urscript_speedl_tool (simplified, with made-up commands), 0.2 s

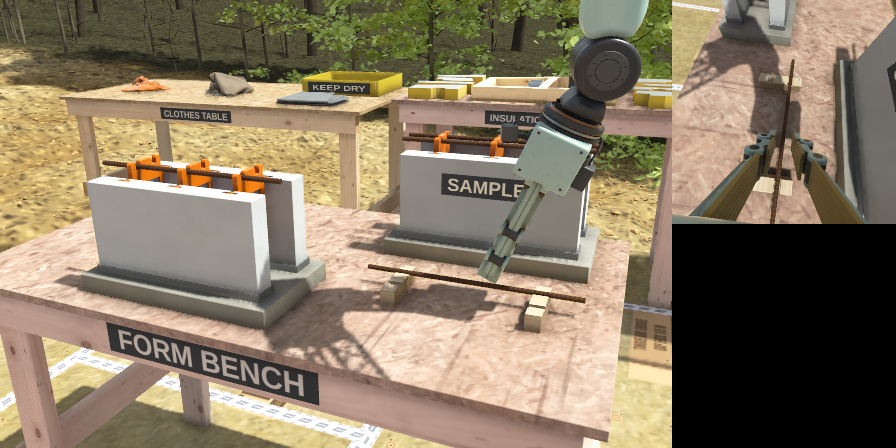R 246 410 952, -35 92 16, 43 0 90, 30. Base. Camera 1185, -1 33 94, 100 3 0

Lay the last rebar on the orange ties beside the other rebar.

speedl(in_tool([-0.022, -0.006, 0.061, 0.00, 0.00, 0.00]), a=5)
rq_move(212)
set_base([0.000, 0.000, 0.00])
